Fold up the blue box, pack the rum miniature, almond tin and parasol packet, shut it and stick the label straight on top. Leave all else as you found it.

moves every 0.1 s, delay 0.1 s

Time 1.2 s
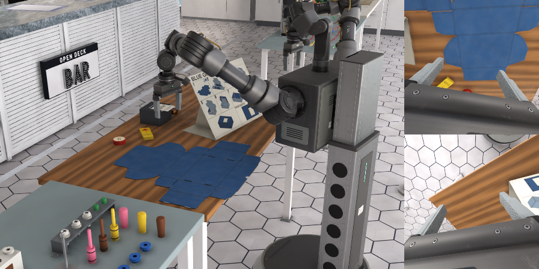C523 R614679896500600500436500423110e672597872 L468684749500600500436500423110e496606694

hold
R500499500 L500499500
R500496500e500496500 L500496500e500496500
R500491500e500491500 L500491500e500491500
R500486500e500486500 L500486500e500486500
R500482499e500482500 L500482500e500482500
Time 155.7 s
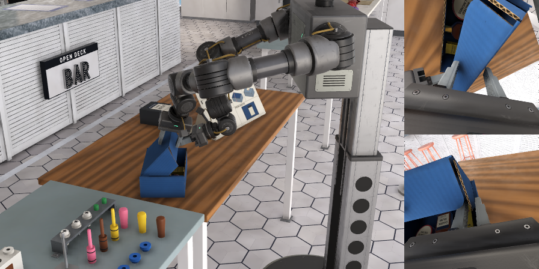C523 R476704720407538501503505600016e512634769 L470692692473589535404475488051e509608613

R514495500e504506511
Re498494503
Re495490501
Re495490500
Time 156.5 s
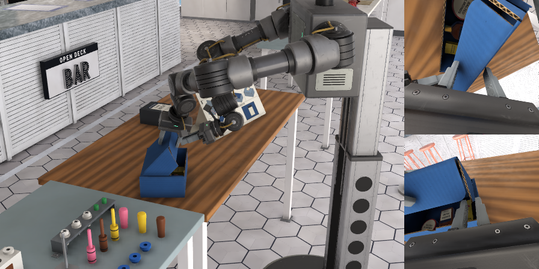C523 R483701721407538500503505600016e512633775 L470692692472589535404475488051e509608613

R506482520487498483514 L505508500500497507500
R498478525483497477500 L507512501500495511500
R498478525482496476500 L507514501500494514500
R499484517487497483500e511475553 L507516501500494515500
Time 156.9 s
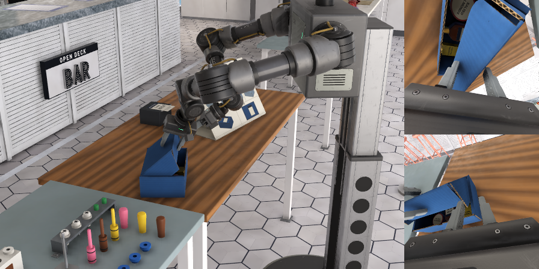C523 R485693730422561487503525597030e512619799 L472696692457584533410461482051e511613611

R499491507 L508516500500494515500
L506512499500495510500e504516502
L503506498500497504500
L500502499500499501500
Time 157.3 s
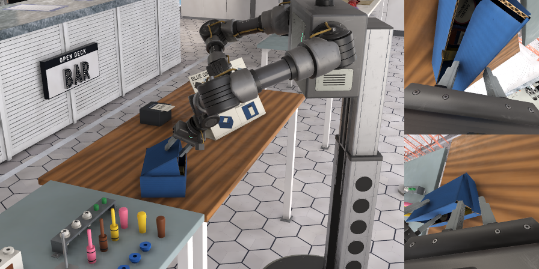C523 R485691731426565482504530595030e514618806 L475700692443577530418448477051e513620612

hold
hold
hold
hold
R499501500
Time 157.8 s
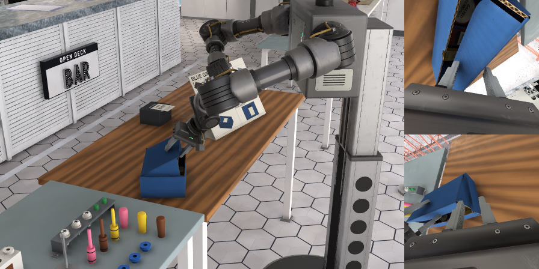C523 R485691732426565483504530595030e514618806 L475701692443577530418448477050e513620612

hold
hold
hold
R482501521496505498503 L503504500500502496503
R464502542491511496504 L506507500500504491508
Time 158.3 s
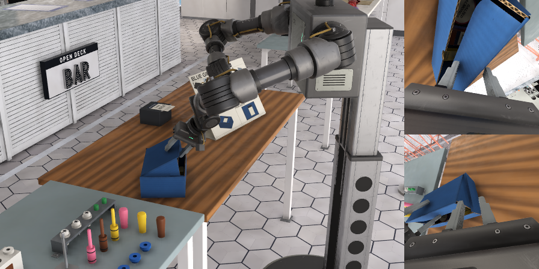C523 R484691732426565482505531595030e515615808 L475701692443577530418448477051e513620611

R454501553489513495500e516477539 L507508500500506485500
R455501554489513495503e518485533 L508508501500507480518
R456501552490513495500e517490528 L511508501501509476500
R456501550490513495500e515494522 L514508499501510475500
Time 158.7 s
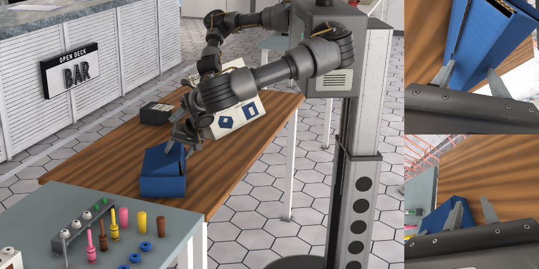C523 R466692754428568486525543587037e522608823 L478704693465587534406468485078e512616612

R456502550489513495500e511495515 L512510499500508480500
R456502552489514495505 L507511500500505486500
R459502552489514495500 L503514501
R462502553489514494504 L501516501
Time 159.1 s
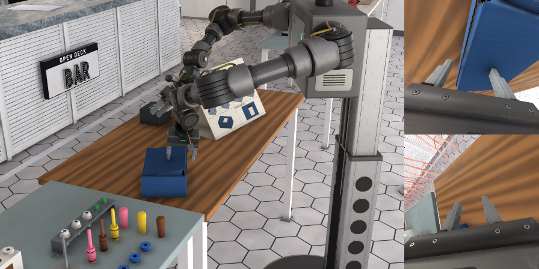C523 R447693775431571489544553572042e526607828 L481708692491592537400493495077e511616616

R468504556487516494500 L502514500
R473508559486518493504e503504503 L501511500500501498497
R477511563485520492500 L499497501498506498500
R482509563484521492504 L497483502495512500487
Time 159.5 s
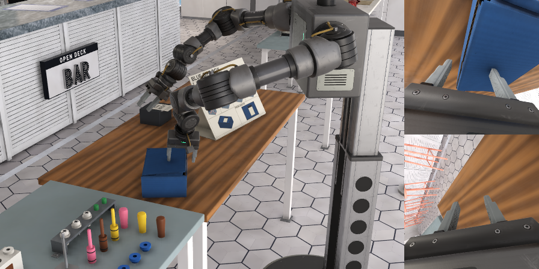C523 R435695799435576491564560548050e527609829 L481708692489592537401490496075e511616616

R495507560484521492500 L493479504492520504500
R509502556484520492503 L490483504489528507490e489469531
R528500548485520493500 L489489504487532509500
R543497542485520493504 L486490504487533510490
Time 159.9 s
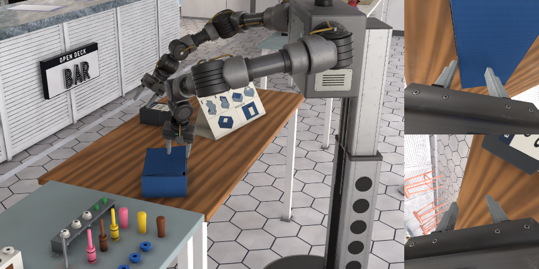C523 R435697824442581491580559511057e532611834 L478702694494596528406485529054e506605627

R552496538485519493500 L486491504487533510500
R556495536485518493503e545488536 L486491503487533510490
R558495534485518493500 L486491503488533510500
R554494531486517493500 L485491503488532510490
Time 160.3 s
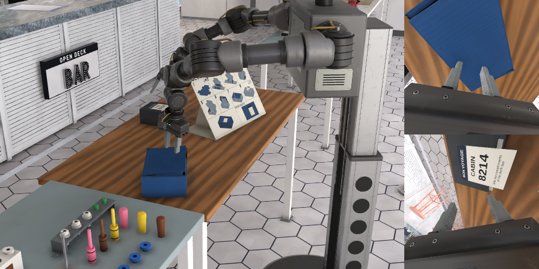C523 R456696840448584488584549476064e551607849 L472698695489599513433483572034e505596641

R535496520491511495500 L485491504487532510500
L485491504487533510490
R500501499e499499500 L484491504488533510500e502494519
Re498499500 L484492503489530509500e502502510
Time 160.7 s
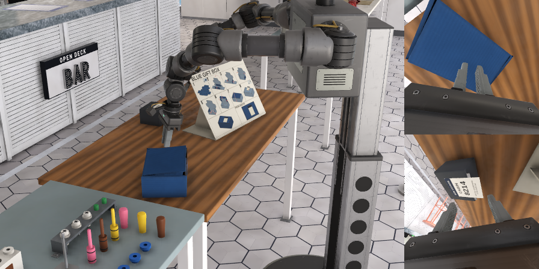C523 R469694847450586486582541460064e558605853 L466694697479598503477492597014e506591652

L491495502492519506500e501505506
Le500502502
hold
hold
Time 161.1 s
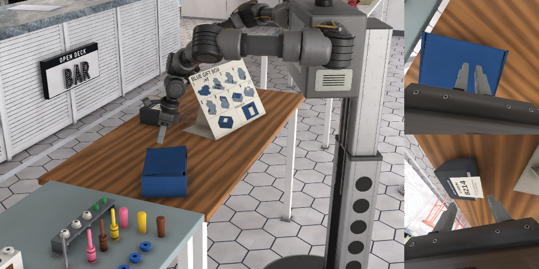C523 R468694847450586486582541460064e558604853 L462692698472596500500500600014e506592653

R485483485502495503500
R470465470504490506503
R462455461506487508500
R464456461506487508504
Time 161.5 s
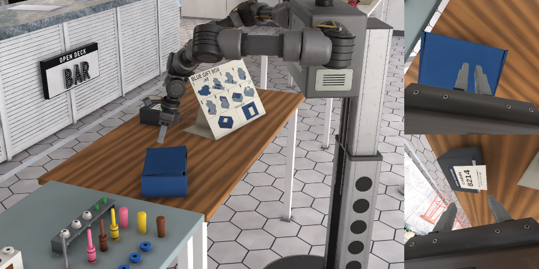C523 R461686839447583484583547469064e554601851 L462692698472596499500500600014e506592653

R464456460506487508500 L500500499
R465458463506487508500
R468464459507485510500
R474474454508483511505
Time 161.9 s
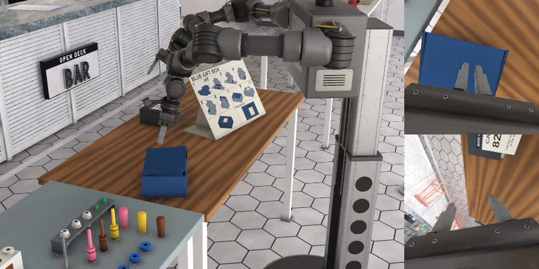C523 R446668823441578481581558490068e545597847 L462692698472596499500500600014e506592653

R484489446509479514500
R491500440511475516503
R498510437512472517500e490510492
R502514436512472518503
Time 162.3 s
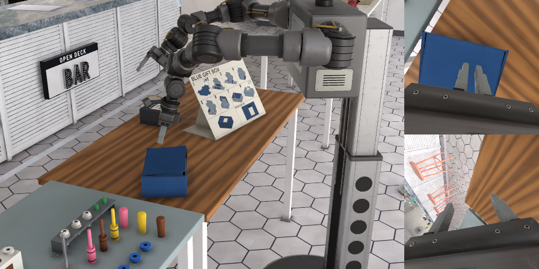C523 R439664800434569471565572524076e540599843 L462692698472596500500500600014e506592653

R511518437511473517500
R519520441510475516500 L501500498501501500515
R527522447510478515500 L507501486508505505500
R535526448509479514504e497517494 L514501473515508510528
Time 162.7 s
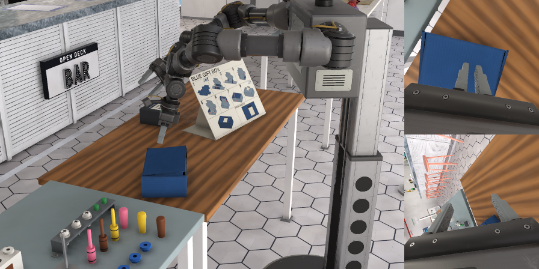C523 R444672775432559456531577555079e538607840 L463692698472596501501499600023e506592647

R538526447509479513500e497519493 L519501464519510513500
R538525447509480513500e496521491 L521501464519511513516
R537526449509480513500 L522502466519511513500e523528404
R538527451509479513504 L522502468520511513517e537542401
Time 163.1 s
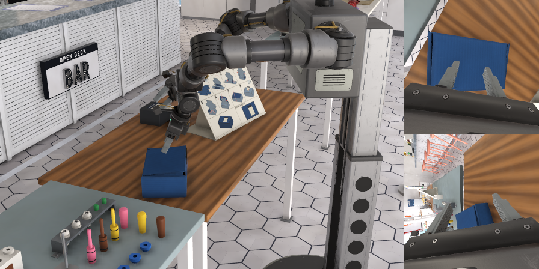C523 R460683753436553444498571570083e535615836 L470693684458585530518476595059e510596609

R537526452508480512500 L522505469520511513500e547547411
R538526451509480512503 L522507468521511514517e554549425
R538526451509480513500 L521513471520511515500e553548444
R536527453508481512500 L519520475518510514500e545545464
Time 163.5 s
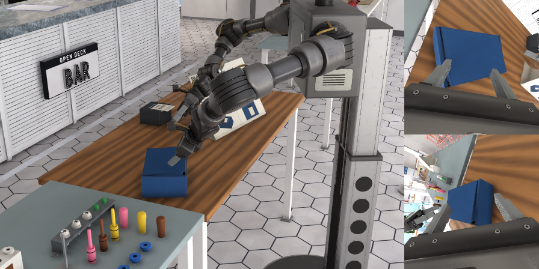C523 R475694732445551433465558573090e531625827 L479695671451564559538455581090e529615578

R523532467505488507500 L512528488512506509500e526539489
R507534482502495503500 L505532502505502504500e508531507
R500528489 L500527511e498523515
R500517490 L500518513
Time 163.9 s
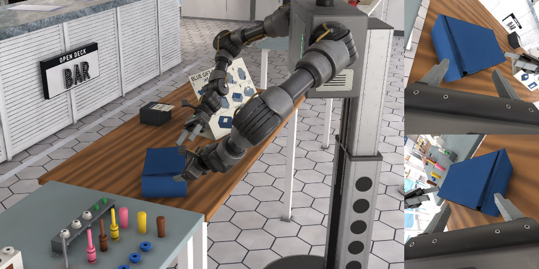C523 R483707719451550429449550570090e529635818 L484707668450550570549450571090e535629578

R500506490 L500508510
R501502491 L501502508
R501500493
hold
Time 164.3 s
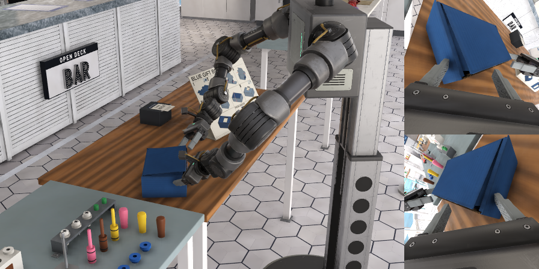C523 R483710716450550429449549571091e528637815 L484710671449550570549450572090e534631581

hold
hold
R498494498499499496500 L497495503501501496500
R494489498499499491500 L494489503501501492500
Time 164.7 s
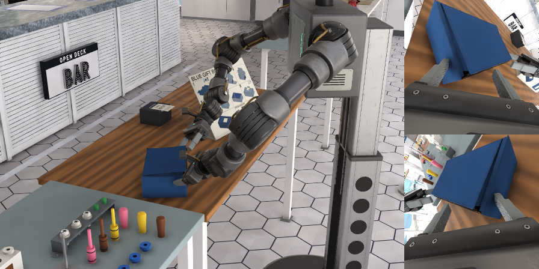C523 R483710716450551430450549571091e528636815 L484710671449551569548450572090e534630580

R489483497499499487500 L489483503501501488500
R486480497499499484500 L486480503501501484500
R483479497499500482500 L484479503501501482500
R481479497499500481500 L482479503501501481500
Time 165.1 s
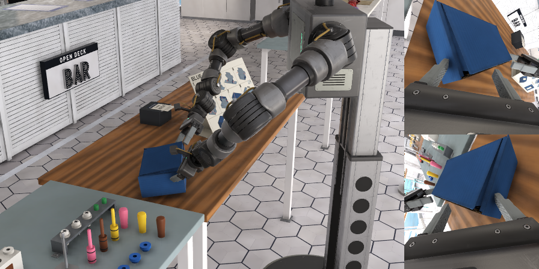C523 R478703716461559429460558571091e522626814 L479704671459559569538442572091e528619581

R480480497500499481500 L479480503502501481500
R479481497500499481500 L478482502502501481500
R477483497499499480500 L477483502501501481500
R476485497499499480500 L476485503501501481500
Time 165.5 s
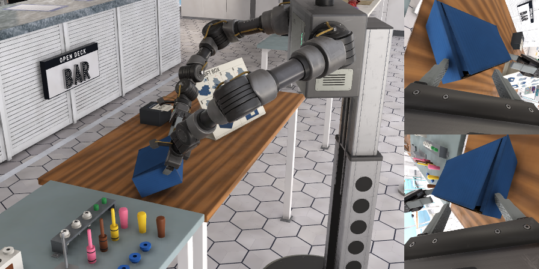C523 R469696716478568430478566571091e515616808 L470696671477567570520433571090e521610587

R478488498499499482500 L478488503501501482500
R480489497499500485500 L480490503501500484500
R483491497499500487500 L483492503501500487500
R486493497499500490500 L486494502501500490500
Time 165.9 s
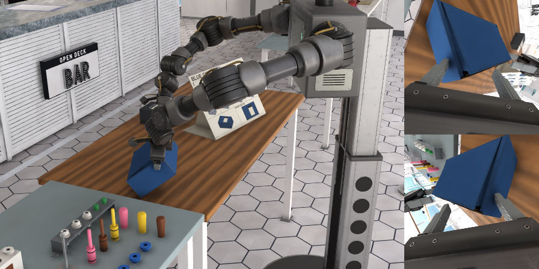C523 R460692716495571430494570571091e509612798 L461692671494571570504430571090e515607598

R492496497499500494500 L492497502
L497498502501500498500
hold
hold
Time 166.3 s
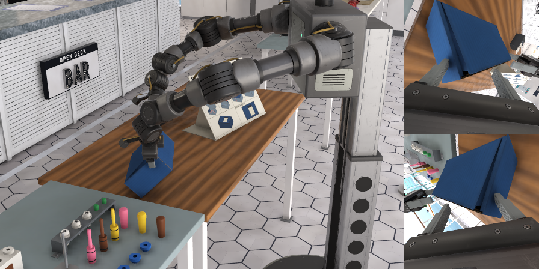C523 R457691716501571430500570571091e508611794 L458691671499571570499430571090e513607602

hold
R494497498499500495500 L494498503501500495500
R487496498499500491500 L487497502502500491500
R485497498499500490500 L485497502502500490500
